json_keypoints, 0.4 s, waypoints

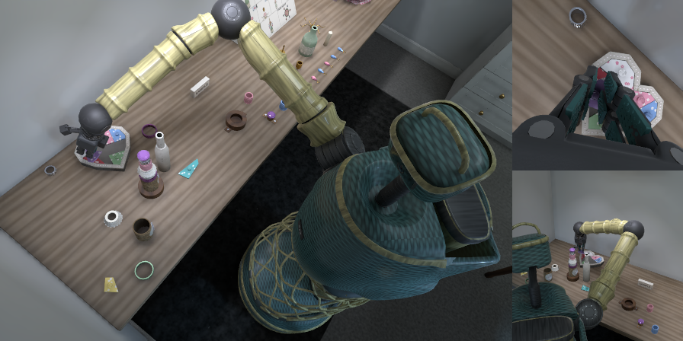R 886 -325 110, 35 -11 -93, -28 -96 0, 13. Base. Camera 538 294 1154, -19 -45 -87, -98 8 17
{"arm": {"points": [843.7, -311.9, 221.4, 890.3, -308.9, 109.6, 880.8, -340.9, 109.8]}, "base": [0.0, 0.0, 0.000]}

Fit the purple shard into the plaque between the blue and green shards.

{"arm": {"points": [790.8, -381.6, 211.8, 832.0, -361.7, 100.0, 835.8, -389.3, 99.9]}}
